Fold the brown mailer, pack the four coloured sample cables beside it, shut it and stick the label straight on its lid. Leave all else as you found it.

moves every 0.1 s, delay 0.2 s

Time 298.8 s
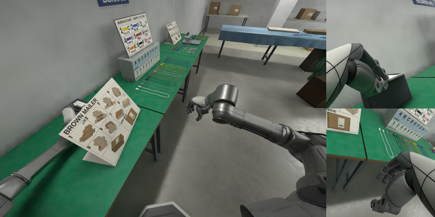C545 R540622358500600500450500587048t513519634i525583635m506583635r489584631e627596294 L358642390481557580545577455000t517460634i525446636m506441635r488441631e368613255 E492545

Lt500490497m500506498r500502499
Lt500489497i498509497
Lt500488496i498510496
Lt500487496m499507497
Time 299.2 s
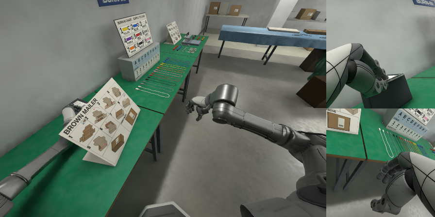C545 R540622358500600500450500587048t513519634i525583635m506583635r489584631e627596294 L358642390481557580544578455000t517459634i524446636m507441636r488441631e368613255 E492545

Lt500486495i498511496
L501499499t500485494m499508496
L500494500t500485494i497512495
L499489500t500484494
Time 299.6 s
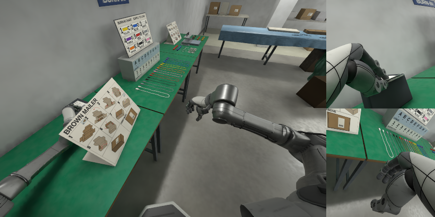C545 R540622359500600500450500587048t513519634i525583635m506583635r489584631e627596294 L358642390481557580544578455000t517459634i526446636m506441636r488442631e368613255 E492545

L499485500t500483493r500502499e495493501
L498482499t500481493i495511495m500508496r500501500
L497480499t501480492i495512495m500509496
L496479499t500480492i496514494
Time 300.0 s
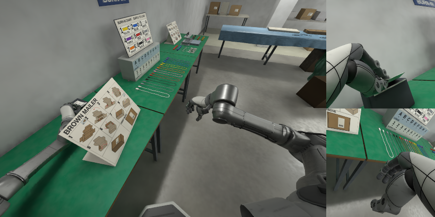C545 R540622358500600500450500587048t513519634i525583635m506583635r489584631e627596293 L357638390481557580545577455000t517458633i526448635m506443635r488443630e366611255 E492545

L495477499t500480492i497516493r500501500
L495475496t500479491
L496472491t500479491i495512494e488485493
L496470485t500479491r500501500e484481488
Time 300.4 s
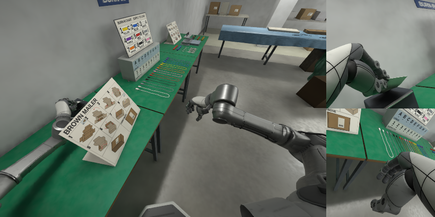C545 R540622358500600500450500587048t513519634i525583635m506583635r489584631e627596294 L355629390482558580545577455000t517458633i526448635m507444635r488443630e364608254 E492545

L496470479t500479491
L495474473t500479491i493511495r500502499
L494479467t500479491
L494483462t500479491i493513494e485480467
